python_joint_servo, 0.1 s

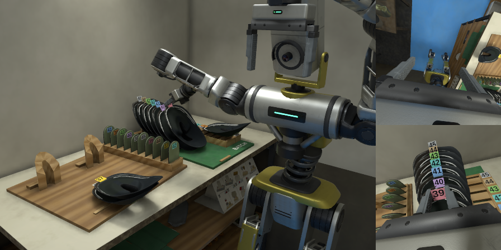R joints 145 61 60 111 132 71 -109, -139 -702 218, 1 -81 -59, -100 -1 0, 31. L joints 157 6 -131 55 158 -111 37, 394 84 531, 0 0 -100, 0 -100 0, 110. Torso joints 458. Base. Camera 1032 365 628, -74 -60 -31, -63 78 1
right.servo_j([2.525, 1.060, 1.042, 1.935, 2.299, 1.244, -1.910])
right.gripper.move(0.031)
left.servo_j([2.733, 0.097, -2.292, 0.967, 2.751, -1.935, 0.646])
left.gripper.move(0.110)
torso.move(0.458)
base.move(0.000, 0.000, 0.000)

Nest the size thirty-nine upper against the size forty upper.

right.servo_j([2.530, 1.086, 1.062, 1.913, 2.321, 1.228, -1.924])
right.gripper.move(0.021)
left.servo_j([2.733, 0.097, -2.292, 0.968, 2.751, -1.934, 0.645])
